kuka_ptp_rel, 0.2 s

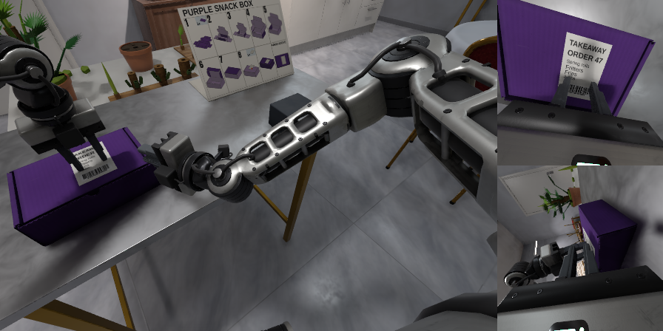R joints 89 21 -121 110 -24 -50 -151, 491 81 122, 72 68 -18, -13 -12 -98, 14. L joints 107 35 -117 84 -80 72 -111, 532 207 102, 10 4 -99, 41 -91 0, 36. Torso joints 363. Base. Camera 117 -23 436, 66 -20 -73, -28 -96 0

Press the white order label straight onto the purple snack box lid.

L: PTP_REL {A1 0.16, A2 1.03, A3 -0.47, A4 4.64, A5 -1.49, A6 -0.98, A7 3.73}
